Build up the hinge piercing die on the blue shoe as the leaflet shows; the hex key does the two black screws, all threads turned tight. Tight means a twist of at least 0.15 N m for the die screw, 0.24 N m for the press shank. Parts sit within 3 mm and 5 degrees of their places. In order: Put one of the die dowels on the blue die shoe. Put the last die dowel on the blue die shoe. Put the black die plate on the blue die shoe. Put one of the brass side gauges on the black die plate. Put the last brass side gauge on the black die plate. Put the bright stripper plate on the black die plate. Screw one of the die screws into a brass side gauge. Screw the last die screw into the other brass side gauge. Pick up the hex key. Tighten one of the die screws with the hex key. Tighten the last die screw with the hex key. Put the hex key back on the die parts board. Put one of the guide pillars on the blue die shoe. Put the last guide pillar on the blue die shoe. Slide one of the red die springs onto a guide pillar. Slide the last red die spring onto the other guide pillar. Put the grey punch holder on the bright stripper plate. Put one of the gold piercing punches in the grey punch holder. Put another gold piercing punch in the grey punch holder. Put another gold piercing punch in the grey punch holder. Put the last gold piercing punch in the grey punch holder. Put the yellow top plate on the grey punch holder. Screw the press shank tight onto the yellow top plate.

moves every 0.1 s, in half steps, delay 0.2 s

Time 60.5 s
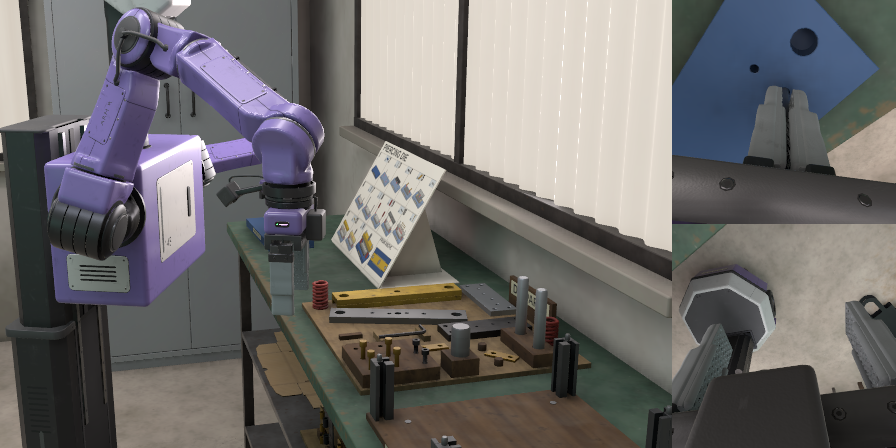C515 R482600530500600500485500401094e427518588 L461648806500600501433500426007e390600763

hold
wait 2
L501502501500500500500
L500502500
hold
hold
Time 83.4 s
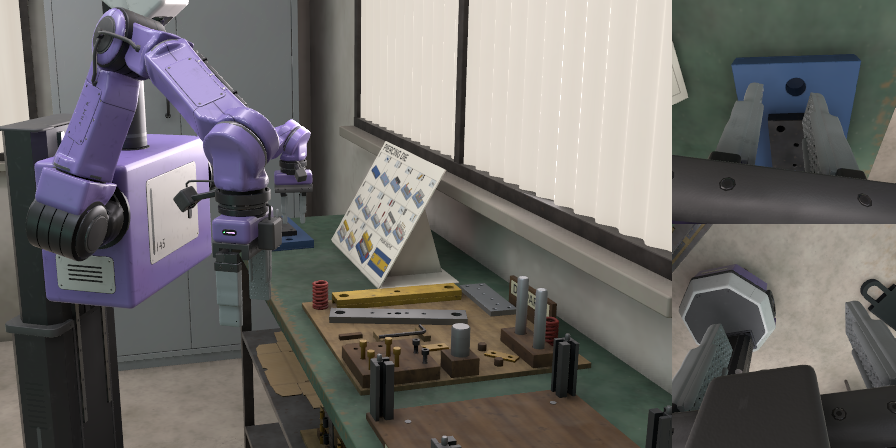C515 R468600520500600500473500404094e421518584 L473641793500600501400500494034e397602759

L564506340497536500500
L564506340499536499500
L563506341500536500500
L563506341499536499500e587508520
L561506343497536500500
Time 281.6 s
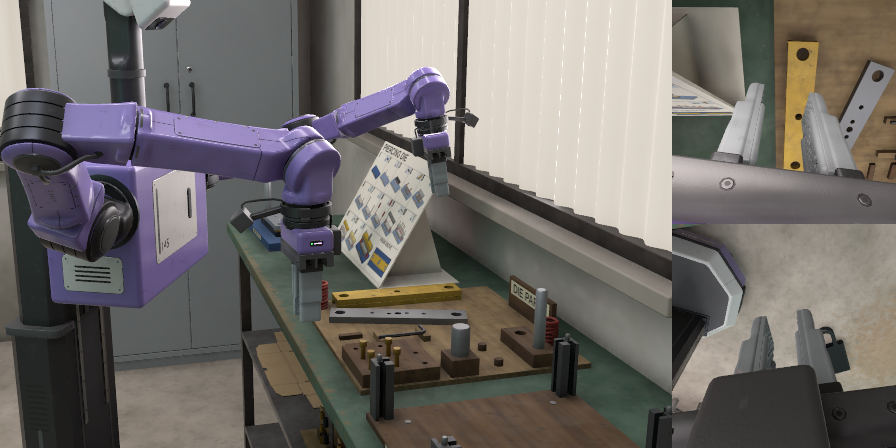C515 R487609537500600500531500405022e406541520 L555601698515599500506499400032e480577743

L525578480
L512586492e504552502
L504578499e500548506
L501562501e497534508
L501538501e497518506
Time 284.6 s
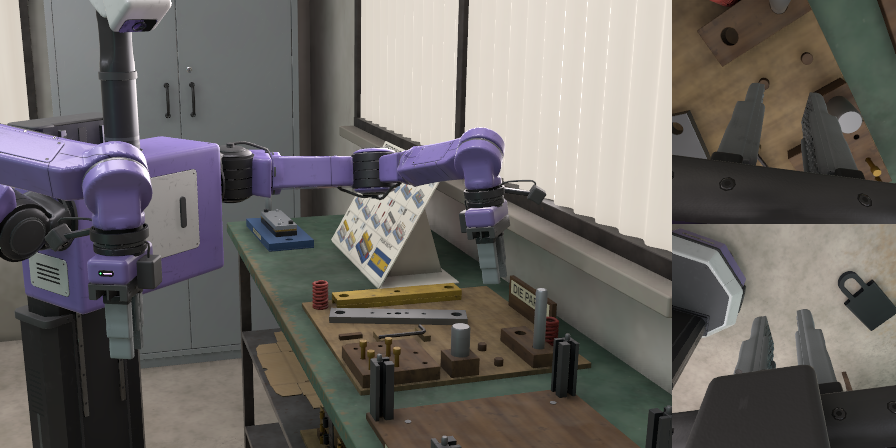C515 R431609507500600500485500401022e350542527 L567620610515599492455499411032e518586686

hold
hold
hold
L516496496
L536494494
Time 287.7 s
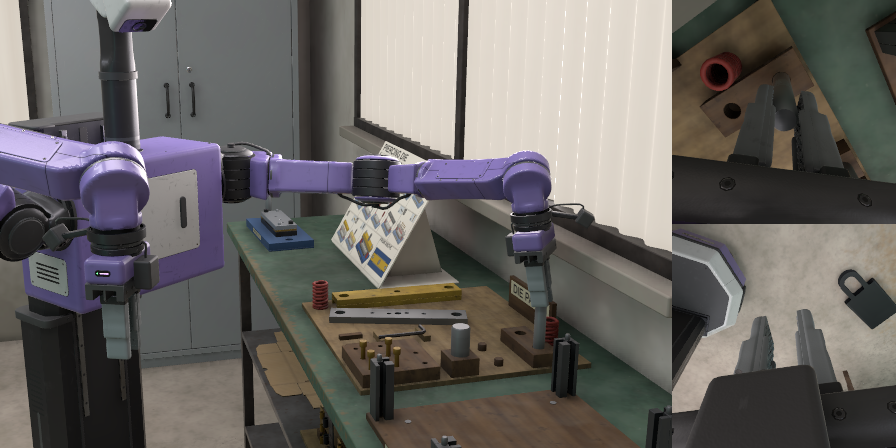C515 R431609507500600500485500401022e350542527 L587629606515598492454500411019e518587668

hold
L500486500
L500470500
L500454500
L499444501
L496434504
L491424511500498500500
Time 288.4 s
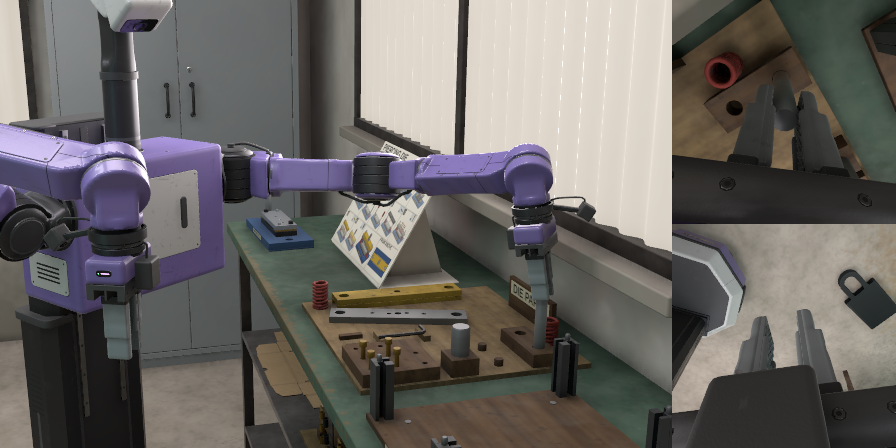C515 R431609507500600500485500401022e350542527 L587625606515599492454500411019e518585667

L481432526500494500500
L468448545500488500500
L451470570500484500500e506510604
L437486591501480501500
L423498612501476501500
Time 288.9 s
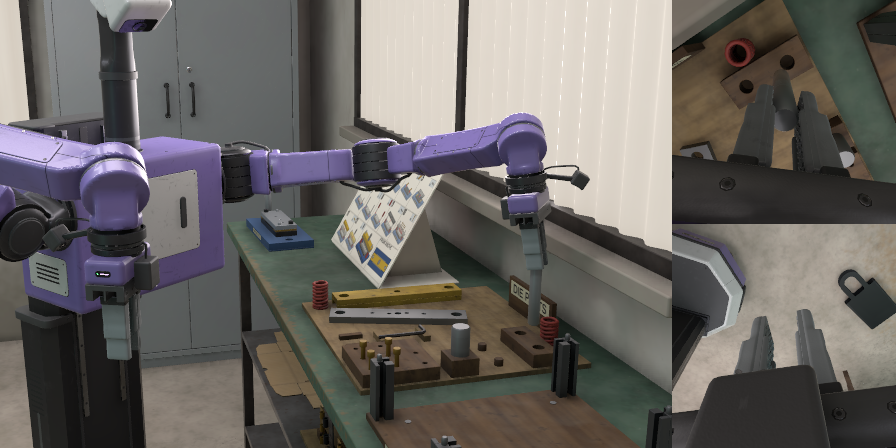C515 R431609506500600500485500401022e350542527 L584613610516598493457500410019e518579671

L413502624500472503500
L406504634500470503500
L401504638500470503500
L400504639500470503500
L401504638501470501500
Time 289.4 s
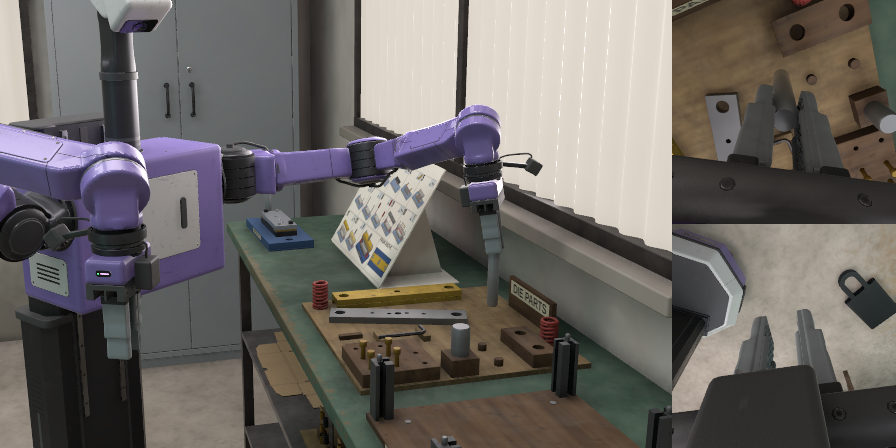C515 R431609507500600500485500401022e350542527 L568613633517598495473500404019e515583700

L401504638501468501500
L403504636501468501500
L401502638501468501500
L403502636501470501500e370492604
L404502635501470501500
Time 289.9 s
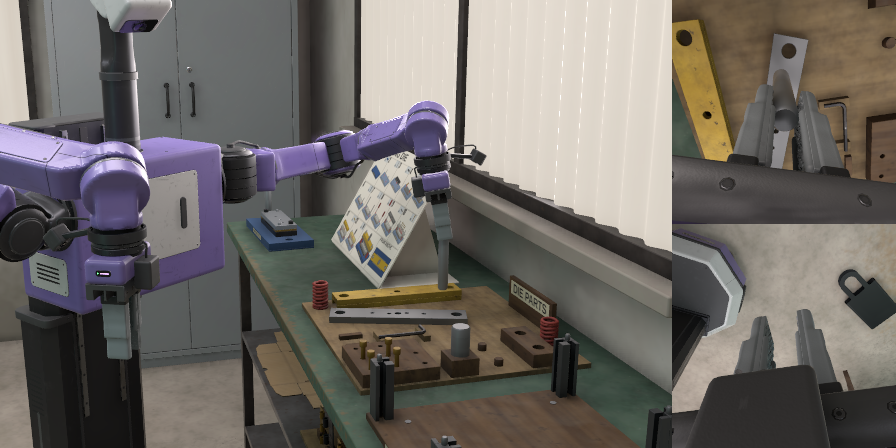C515 R431609507500600500485500401022e350542527 L549614661518598499494500400019e499584728

L407502629501470501500
L418502614501474501500
L428502596500478500500
L448502573500484500500
L461502552500488500500
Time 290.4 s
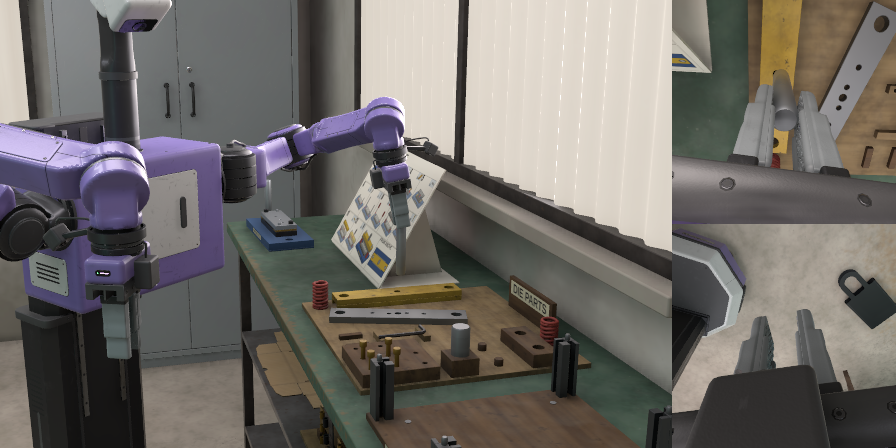C515 R431609507500600500485500401022e350542527 L531614686517598502514500401019e472583746

L478500532
L489498515501496501500
hold
L499498501
hold
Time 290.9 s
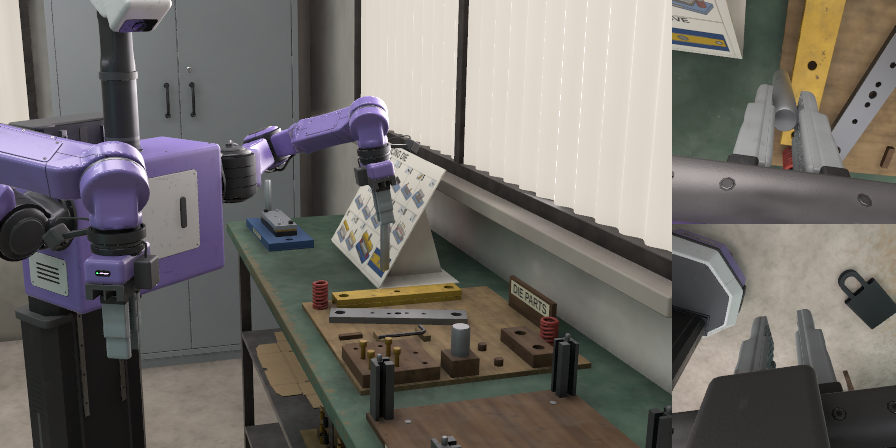C515 R431609507500600500485500401022e350542527 L524615695517598504521500402019e458585750

hold
B500500503
B500500513
B500500528
R501500501 B500500544
L500498503 B500500557
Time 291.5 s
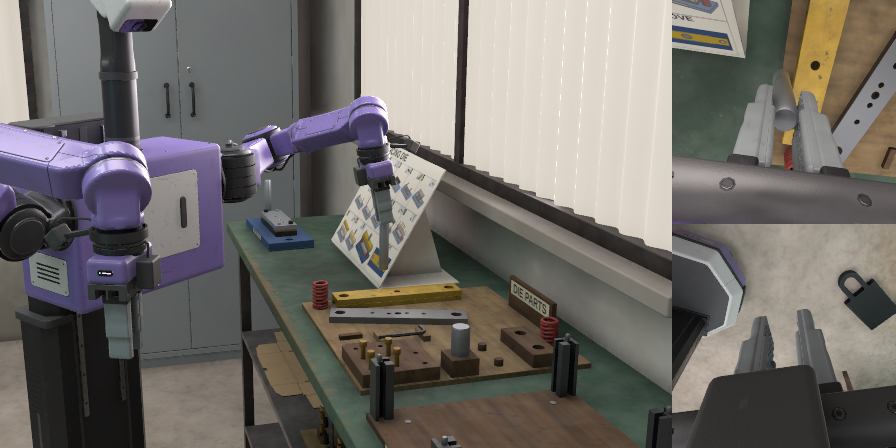C515 R432609507500600500486500401022e352542527 L524615696517599504522500402019e457585751

R503500503 L498498504 B500500567
B500500574
B500500577
B500500577
R500498500 B500500574
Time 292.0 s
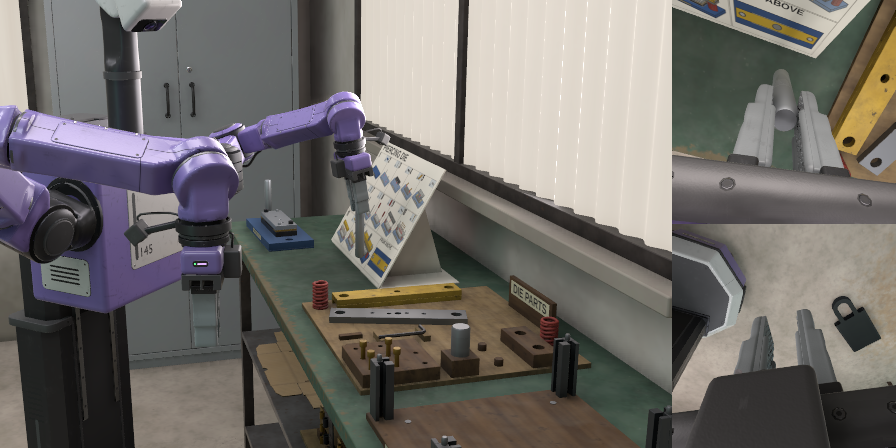C515 R459609518500600500506500400022e376542521 L510615722516599507542500409019e433585761

B500500568
B500500559
R499500499 B500500547
B500500533
R497502497 L500496497 B500500517
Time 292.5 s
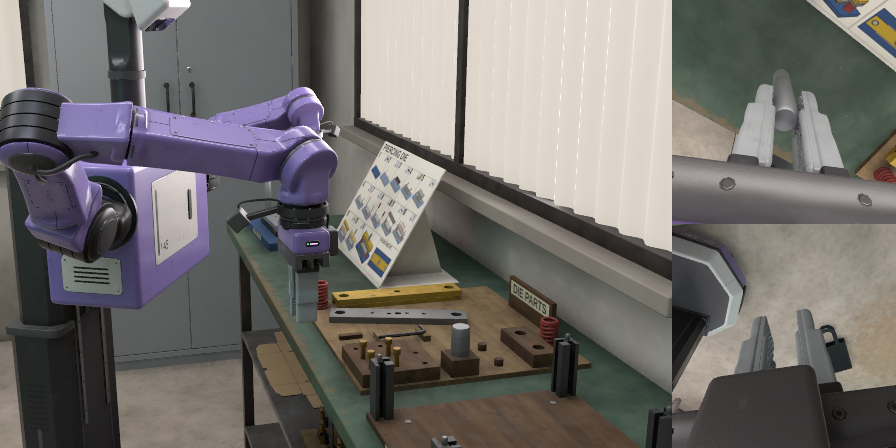C515 R488609538500600500531500405022e407541520 L486615749513599511563500422019e402585767

L502496496
R497500494
R499500496
hold
hold
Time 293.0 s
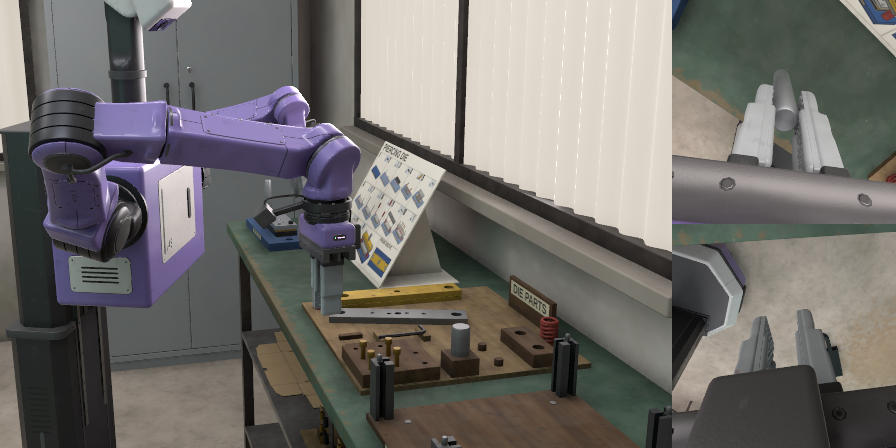C515 R494609544500600500537500407022e414542521 L479615754512599512568500426019e394585768

L498500521500496500500
L497504544500492500500
L494508576500484500500
L492512600500480500500
L487516616500478500500
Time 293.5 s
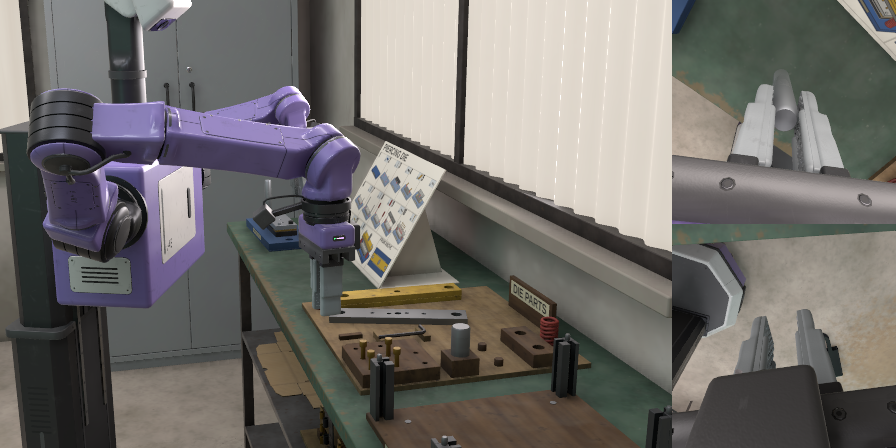C515 R494609544500600500537500407022e414542521 L479615757512599512570500428019e393585767

L483516617500476500500
L477516614501474499500
L472516611501474499500
L467516606501474499500
L462518600501474499500e483498491
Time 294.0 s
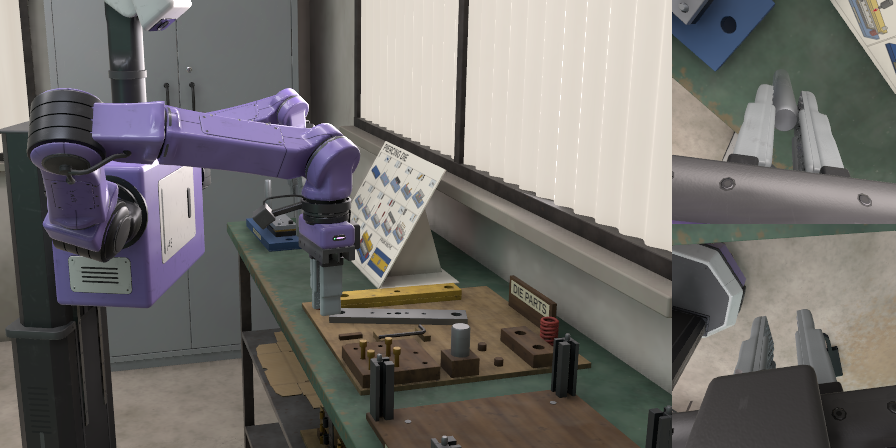C515 R494609544500600500537500407022e414542521 L476619780510599513580500440019e389585766

L467518579500478500500
L474518557501484501500
L485512531501490501500
hold
hold
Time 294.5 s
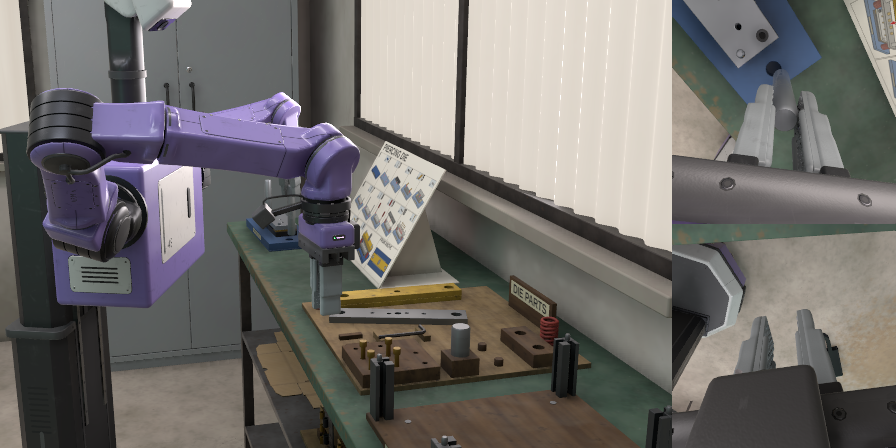C515 R494609544500600500537500407022e414542521 L470623797508599515588500453019e387585764

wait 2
L497500500
L496504501501500499500
L494506503
L494508503
L496510501
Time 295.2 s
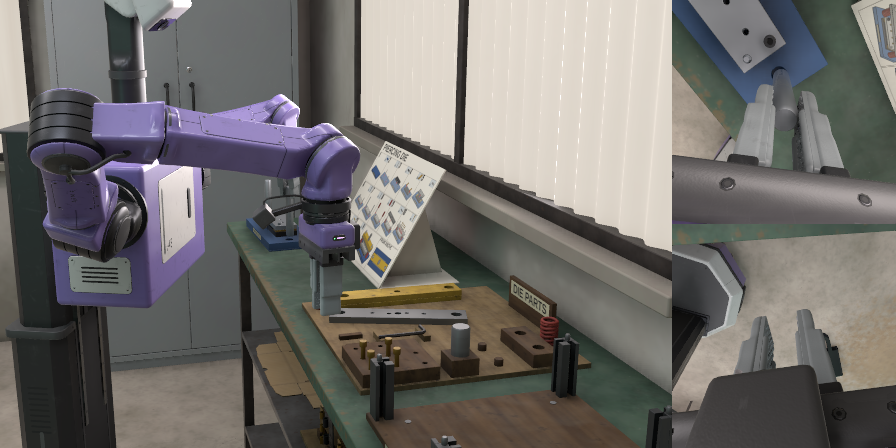C515 R494609544500600500537500407022e414542521 L469624798508599515589500455019e386586764

L497512500
L499512499
L500512500
L500510500
L500512500
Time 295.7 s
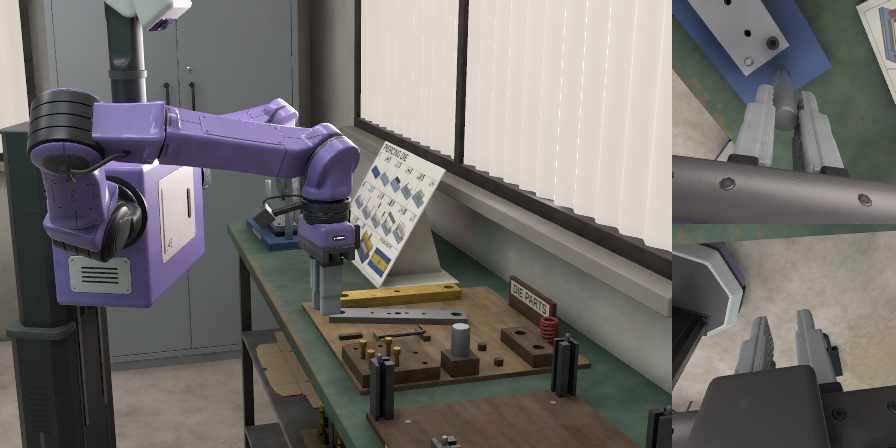C515 R494609544500600500537500407022e414542521 L468627799508598516589500455019e385587764

L500512500
L500512500
L500512500
L500512500
L499512501
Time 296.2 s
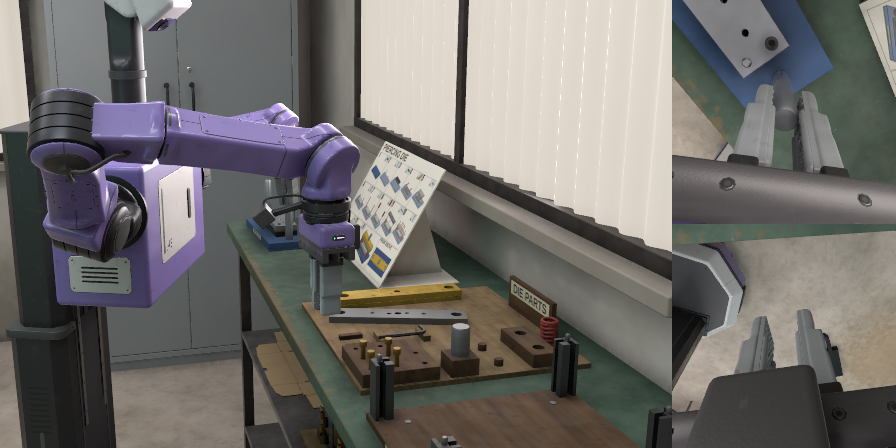C515 R494609544500600500537500407022e414542521 L468629798508598515589500454019e385588764

L499510501
hold
hold
hold
L500506500500500500513
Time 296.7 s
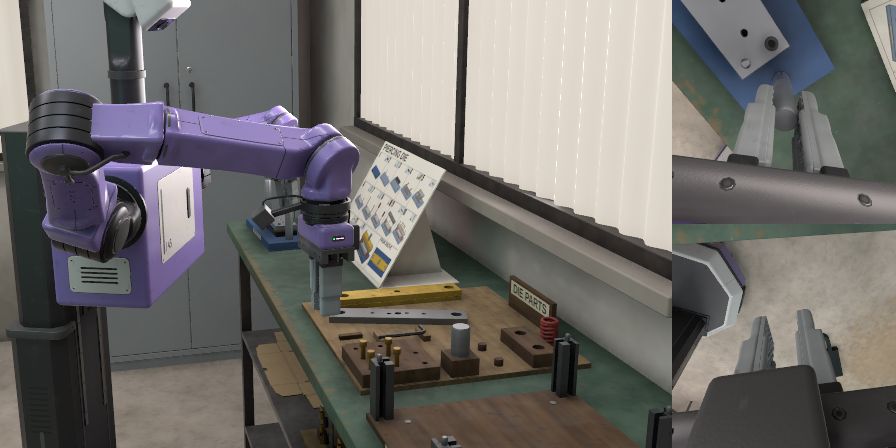C515 R494609543500600500537500407022e414542521 L468631798508598516589500454019e385589763

hold
L501504501500500500500
L500498500
L499486499
L499474499
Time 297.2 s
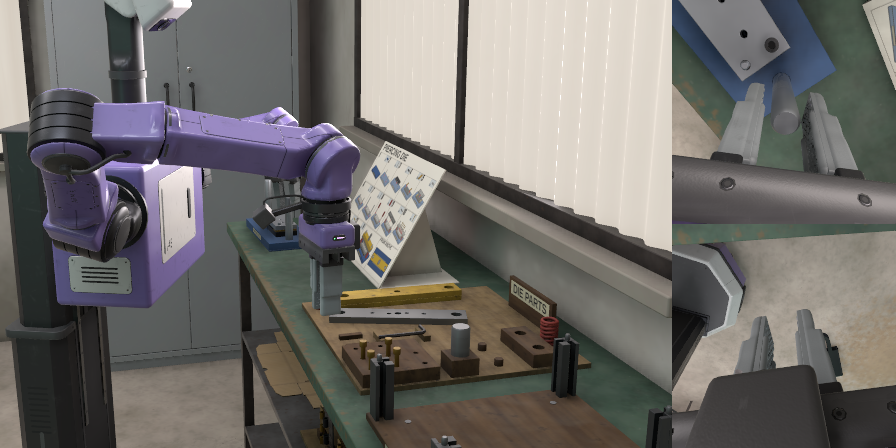C515 R494609544500600500537500407022e414542521 L468632799508598516589500455032e385589763

L500462500
L503454500
L507450496
L516450491500504500500
L529464484498518504500
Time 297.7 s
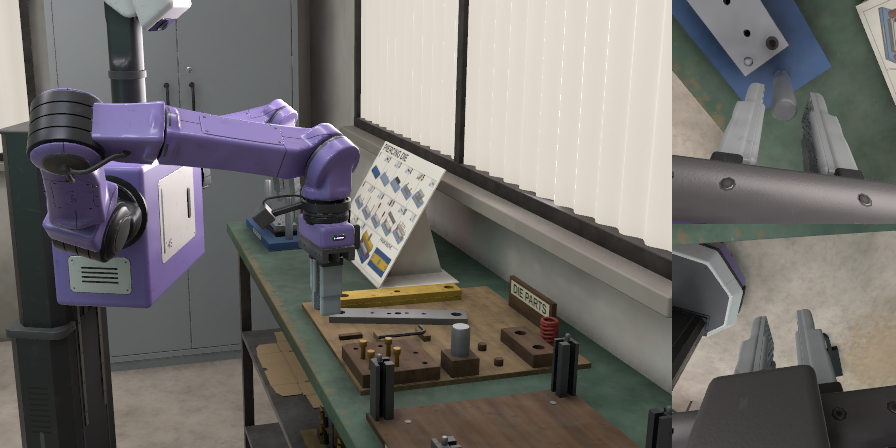C515 R494609544500600500537500407022e414542521 L468626798508598516589500455032e385587764

L545482475498538507514
L572502460497562511500
L597516443495582513500
L615524424494600511500
L620530406494610511500
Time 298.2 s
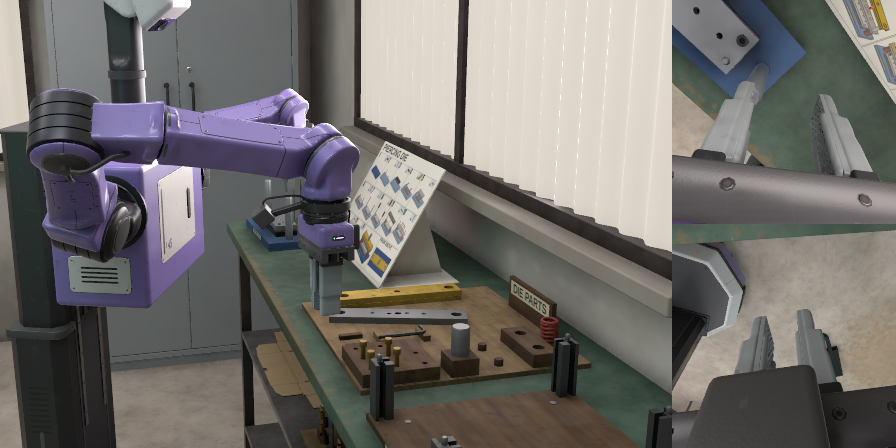C515 R494609544500600500537500407022e414542521 L477621794508599513577503436046e391584766

L605530390493610510500
L584528379493602507500
L558522383493586504500e558496507
L537518392494572503500
L524516393496566501500
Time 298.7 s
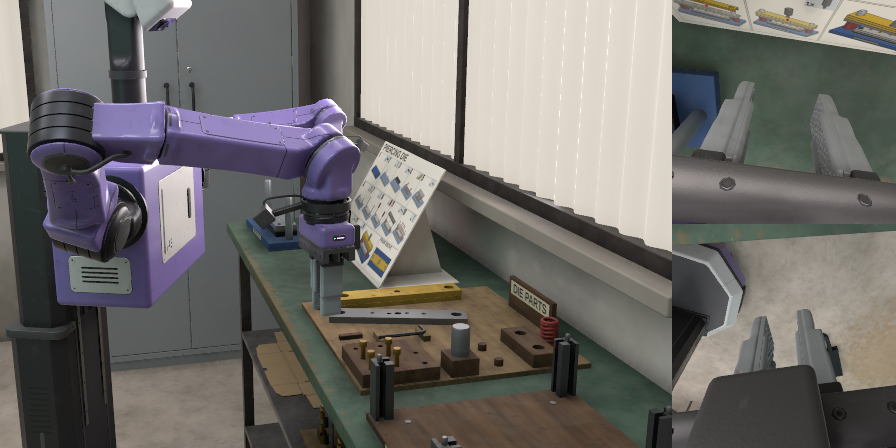C515 R494609544500600500537500407022e414542521 L498626774506600503514502401046e410583772

L519516388494566500500
L514518368493572498500
L507518352493576498500
L498518339493576498500
L488518334494574497500
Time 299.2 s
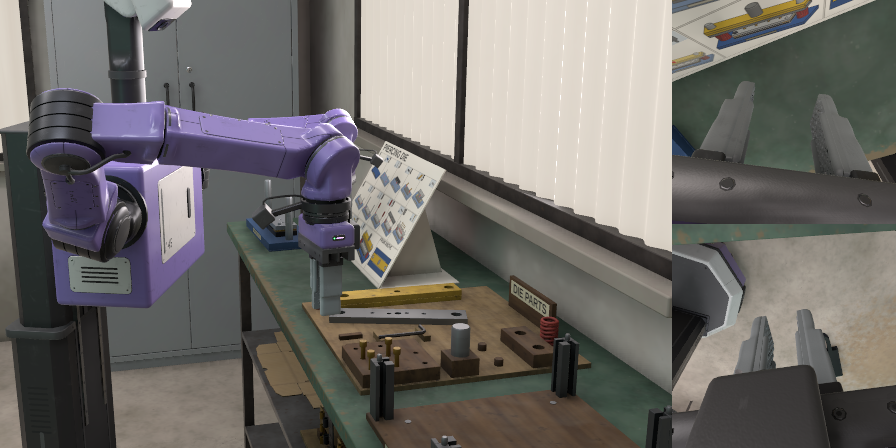C515 R494609544500600500537500407022e414542521 L503630750505600497466499406046e418583772

L477518333493568495500
L468516333493564495500
L463516336493562495500
L461514334493560495500
L461514337492558494500
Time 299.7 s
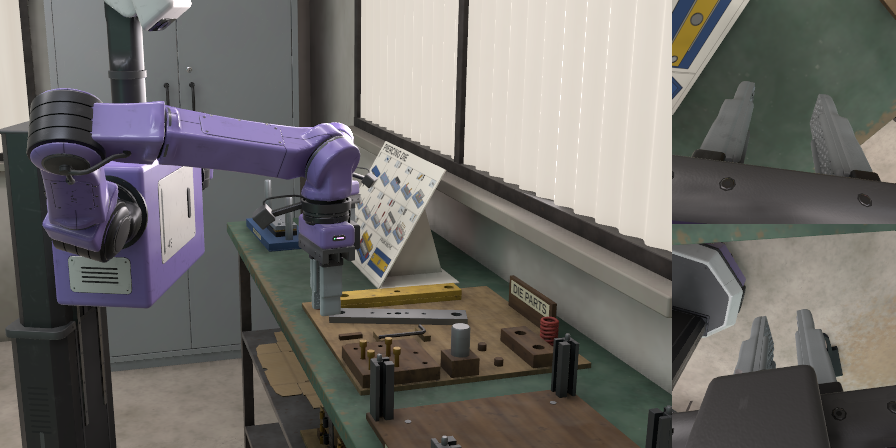C515 R494609544500600500537500407022e414542521 L500633717504600491425497434046e428584772

L462514341492556494500
Re500500500 L465514356492552494500e598516464
L468512374495544494500e592520461
L477516407496532496500
L485518440497520497500
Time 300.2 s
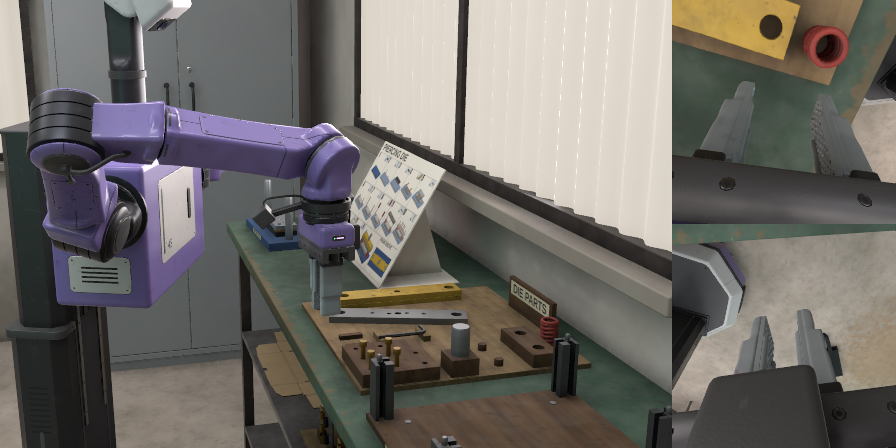C515 R494609544500600500537500407022e414542521 L492636686503599486405499468046e447586767

L493516469
L496510487497504500500
hold
hold
hold
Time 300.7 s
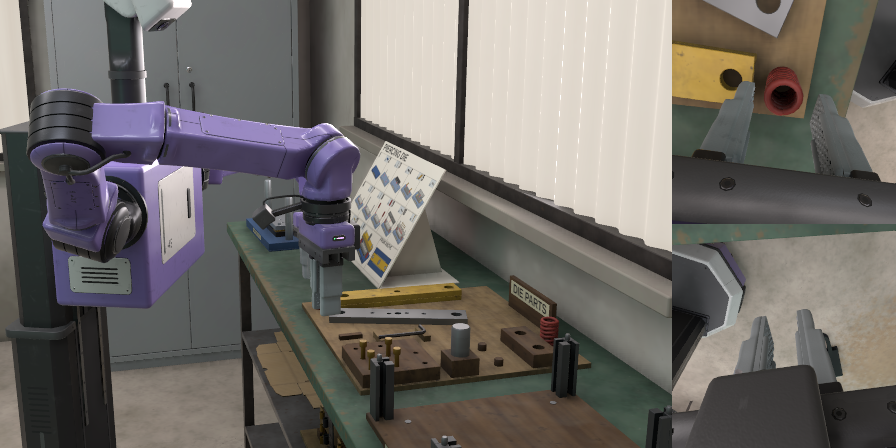C515 R494609544500600500537500407022e414542521 L490639676503599484402500480046e457589762

hold
L500504500
L500510500
L500514500499500499500
L501514499
L501514499
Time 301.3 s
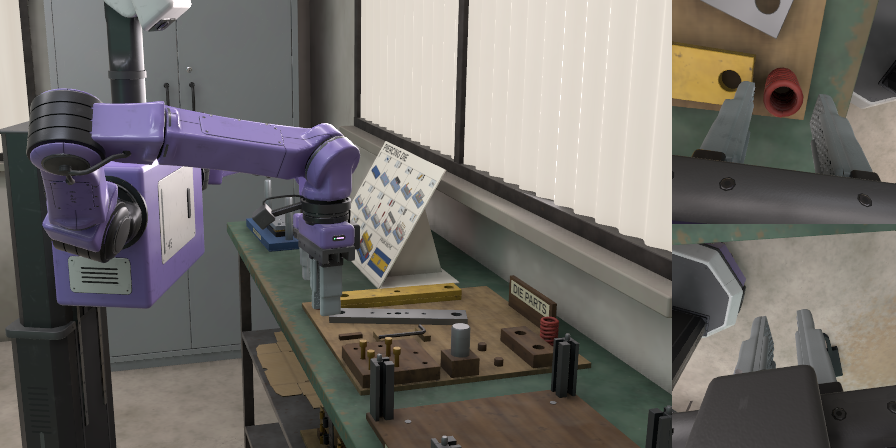C515 R494609544500600500537500407022e414542521 L490640676503599483402500480046e456589762

L501514499
L500516500
L500516500
L499516501
L500514500
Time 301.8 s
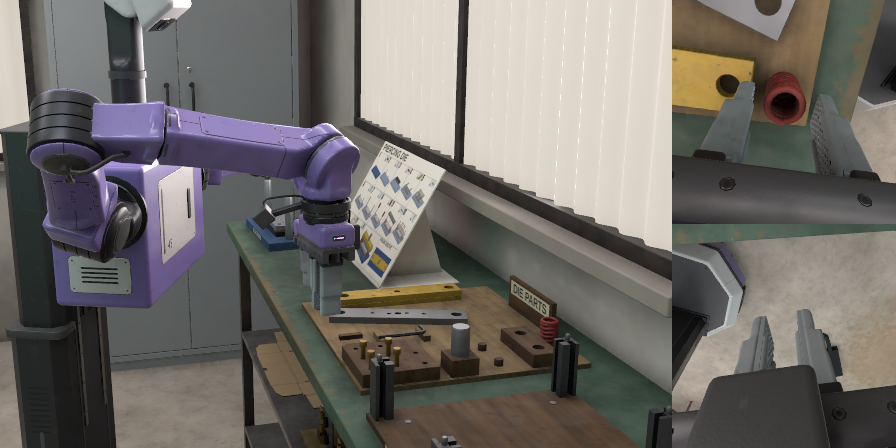C515 R494609544500600500537500407022e414542521 L490643675504598483402500480046e456590762

L500510500
hold
hold
hold
L500500500500500500460
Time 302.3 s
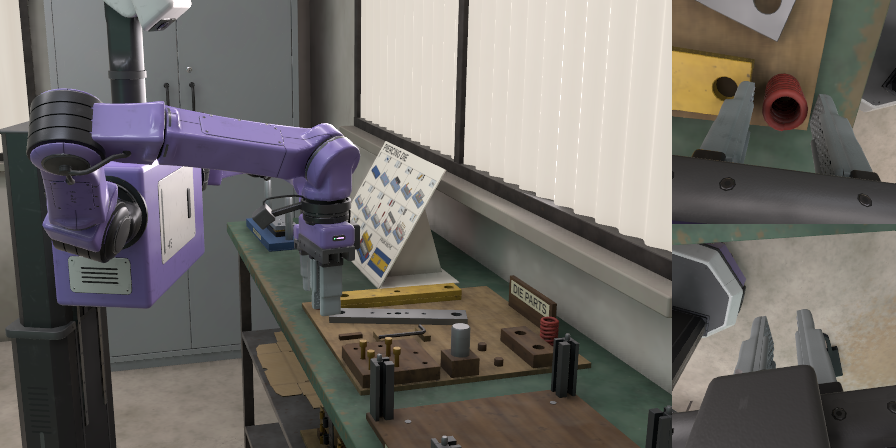C515 R494609544500600500537500407022e414542521 L490646675504598483402500480046e456590763

L500500500500500500460
L500500500500500500467
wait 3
L500484500
L499468501
L501450510
